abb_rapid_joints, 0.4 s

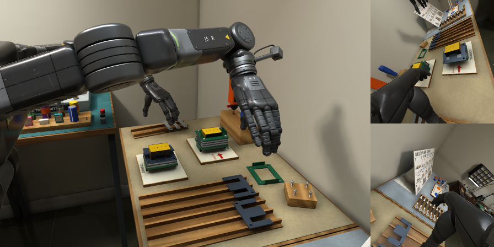R joints 114 18 -116 49 78 -105 111, 631 -307 240, 0 -9 -100, 2 -100 9, 96, tips 16 -24 117, 21 94 125, 4 98 125, -13 117 116, -28 112 97. L joints 86 58 -87 104 92 -48 -11, 500 184 95, 3 -4 -100, -58 81 -5, 96, tips 15 20 119, 21 -113 120, 4 -114 121, -13 -114 118, -28 -111 98. Torso joints 255. Base. Camera 321 -784 529, 26 87 -42, 96 -28 0
T_ROB_R: MoveAbsJ [113.8,18.0,-116.3,49.5,78.4,-105.0,110.9], vmax, fine, tool0;
T_ROB_R: g_MoveTo 96.0;
T_ROB_R: Set_thumb [15.5,-23.8,117.2];
T_ROB_R: Set_index [21.1,93.5,125.5];
T_ROB_R: Set_middle [4.4,98.2,125.4];
T_ROB_R: Set_ring [-12.6,117.1,115.5];
T_ROB_R: Set_little [-28.0,111.9,96.9];
T_ROB_L: MoveAbsJ [85.5,57.6,-86.8,103.9,91.6,-47.7,-11.2], vmax, fine, tool0;
T_ROB_L: g_MoveTo 96.0;
T_ROB_L: Set_thumb [14.9,19.7,119.0];
T_ROB_L: Set_index [21.2,-113.1,119.9];
T_ROB_L: Set_middle [3.6,-113.7,121.0];
T_ROB_L: Set_ring [-12.6,-113.8,117.8];
T_ROB_L: Set_little [-28.0,-110.8,97.8];
Set_torso [255.5];
Set_base [0.0,0.0,0.0];

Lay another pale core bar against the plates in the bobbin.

T_ROB_R: Set_index [21.0,93.7,125.5];
T_ROB_R: Set_ring [-12.6,117.1,115.1];
T_ROB_R: Set_little [-28.3,113.5,96.4];
T_ROB_L: MoveAbsJ [80.5,54.2,-80.8,85.1,112.8,-59.0,-52.1], vmax, fine, tool0;
T_ROB_L: Set_thumb [14.8,19.6,119.1];
T_ROB_L: Set_index [21.3,-112.9,120.0];
T_ROB_L: Set_middle [3.7,-113.9,120.9];
T_ROB_L: Set_ring [-12.6,-114.0,117.8];
T_ROB_L: Set_little [-28.0,-110.8,98.0];
Set_base [0.0,0.1,0.0];
